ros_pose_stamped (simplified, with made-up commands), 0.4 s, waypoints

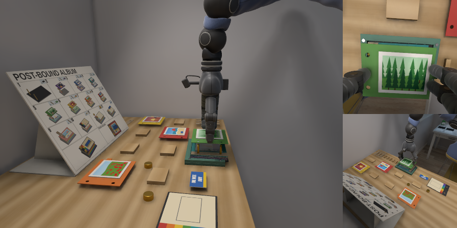R 574 -298 82, 0 -1 -100, 35 -94 1, 100, tips 0 -63 177, 15 59 178, -15 59 178. Base. Camera 347 365 295, 46 -85 -23, -88 -48 -1
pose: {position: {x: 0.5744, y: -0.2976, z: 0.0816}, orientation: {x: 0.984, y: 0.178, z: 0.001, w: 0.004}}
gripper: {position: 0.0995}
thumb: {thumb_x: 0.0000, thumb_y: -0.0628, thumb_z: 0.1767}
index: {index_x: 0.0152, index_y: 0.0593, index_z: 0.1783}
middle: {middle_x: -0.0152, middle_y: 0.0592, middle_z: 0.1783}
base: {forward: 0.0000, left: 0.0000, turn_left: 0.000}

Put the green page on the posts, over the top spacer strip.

pose: {position: {x: 0.5741, y: -0.2977, z: 0.0779}, orientation: {x: 0.983, y: 0.182, z: -0.003, w: -0.002}}
gripper: {position: 0.0849}
thumb: {thumb_x: 0.0000, thumb_y: -0.0538, thumb_z: 0.1768}
index: {index_x: 0.0152, index_y: 0.0540, index_z: 0.1781}
middle: {middle_x: -0.0152, middle_y: 0.0514, middle_z: 0.1783}
base: {forward: 0.0000, left: 0.0001, turn_left: 0.001}
